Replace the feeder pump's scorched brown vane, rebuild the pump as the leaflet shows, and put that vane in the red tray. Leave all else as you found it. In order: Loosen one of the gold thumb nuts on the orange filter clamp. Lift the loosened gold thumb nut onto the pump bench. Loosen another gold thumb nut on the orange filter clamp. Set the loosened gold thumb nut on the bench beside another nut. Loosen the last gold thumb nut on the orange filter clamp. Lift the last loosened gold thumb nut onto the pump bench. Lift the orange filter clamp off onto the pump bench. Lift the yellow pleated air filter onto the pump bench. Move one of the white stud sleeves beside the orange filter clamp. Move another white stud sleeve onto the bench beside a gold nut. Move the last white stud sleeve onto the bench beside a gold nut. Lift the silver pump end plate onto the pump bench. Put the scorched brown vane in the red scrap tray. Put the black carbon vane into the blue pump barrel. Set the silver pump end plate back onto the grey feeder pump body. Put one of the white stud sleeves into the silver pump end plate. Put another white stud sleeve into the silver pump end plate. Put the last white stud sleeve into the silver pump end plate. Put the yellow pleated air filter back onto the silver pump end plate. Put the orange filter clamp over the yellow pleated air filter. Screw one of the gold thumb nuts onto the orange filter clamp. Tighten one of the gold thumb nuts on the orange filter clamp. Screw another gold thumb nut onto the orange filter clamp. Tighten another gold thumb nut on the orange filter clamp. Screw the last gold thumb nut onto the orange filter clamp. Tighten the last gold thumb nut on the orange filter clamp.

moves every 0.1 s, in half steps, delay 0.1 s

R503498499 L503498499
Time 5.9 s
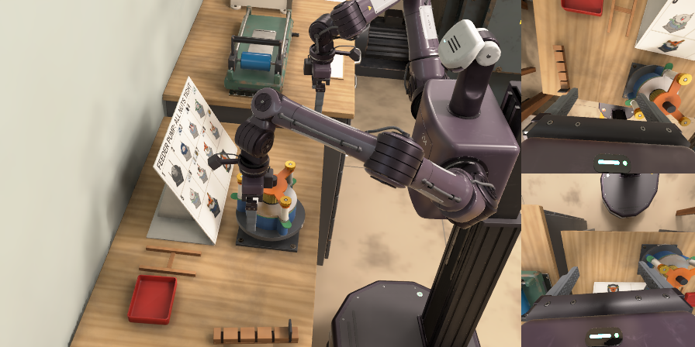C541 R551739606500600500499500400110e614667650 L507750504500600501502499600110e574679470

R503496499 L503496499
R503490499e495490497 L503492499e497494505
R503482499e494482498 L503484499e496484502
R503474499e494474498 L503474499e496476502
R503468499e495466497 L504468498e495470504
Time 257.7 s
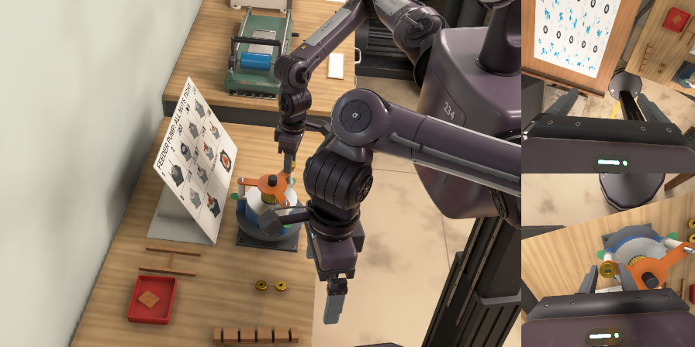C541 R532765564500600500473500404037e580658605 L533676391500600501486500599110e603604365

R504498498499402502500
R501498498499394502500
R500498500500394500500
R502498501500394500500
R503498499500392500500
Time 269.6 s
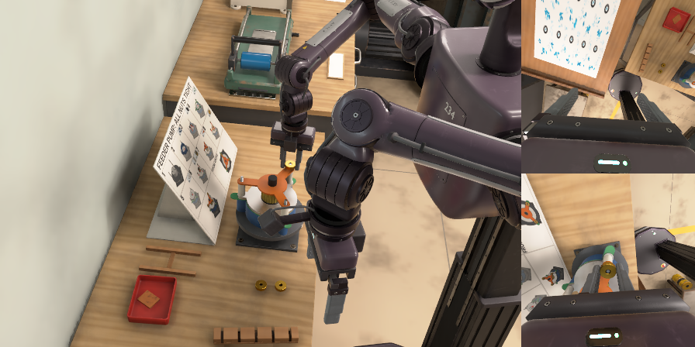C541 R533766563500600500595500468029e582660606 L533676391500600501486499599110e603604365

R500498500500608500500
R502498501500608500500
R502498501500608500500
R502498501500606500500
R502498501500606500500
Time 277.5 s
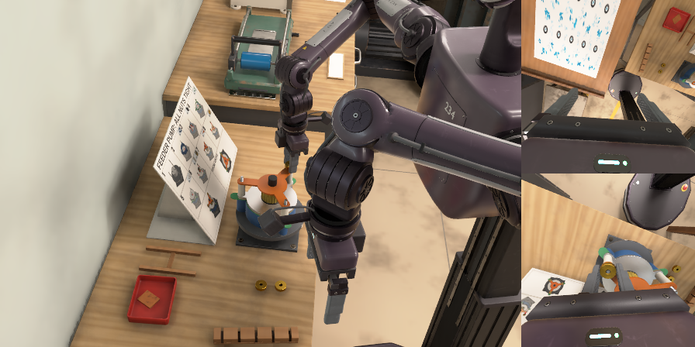C541 R533766563500600500522500402029e581659606 L533676391500600501486499599110e603604365

R504498501500562500500
R506498499500524500500
hold
hold
R504498498500502500516
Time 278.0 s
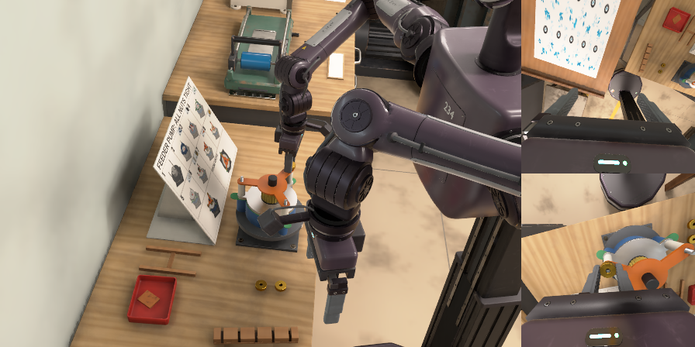C541 R532766564500600500474500403028e581659606 L533676391500600501486500599110e603604365

hold
hold
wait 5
R503498499
hold
R500496500
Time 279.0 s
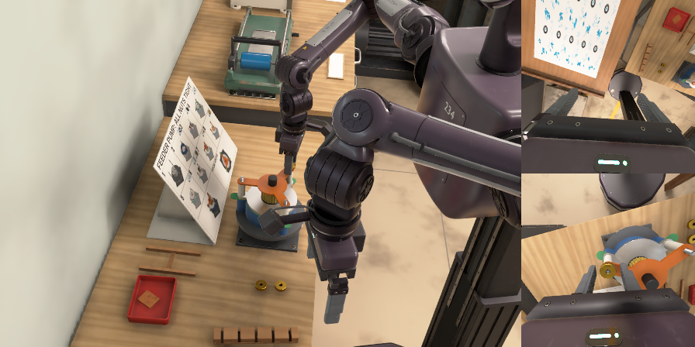C541 R533766563500600500474500403044e581659606 L533676391500600501486499599110e603604365

R500482500
R502466497500498500500
R499462480500482500500
R492464461500462500500
R487470443500436500500
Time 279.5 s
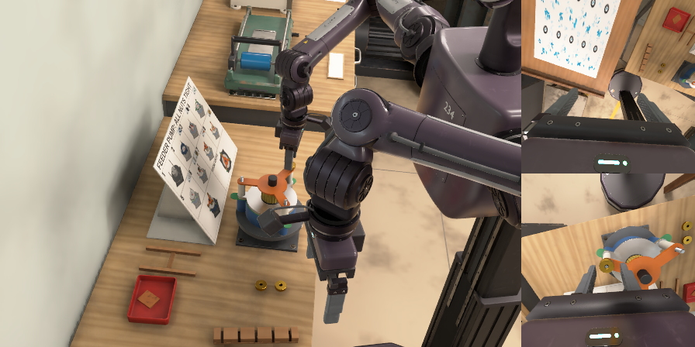C541 R532760562500600500480500402044e582658606 L533676391500600500486500599110e603604365

R486476431500412500500e452544478
R483482428500404500500
R482488430500402500500
R486494431500402500500e435526464
R486498431500402500500e426500463
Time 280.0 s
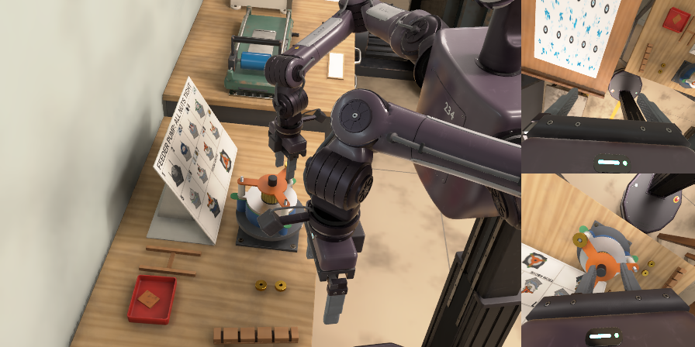C541 R527754544500600500556500417044e571669600 L533676391500600501486500599110e603604365

R485500432502402501500e422486458
R486504431500402500500e424480455
R485510432499402502500e426470449
R485516435499402502500e434482444
R485522435500402500500
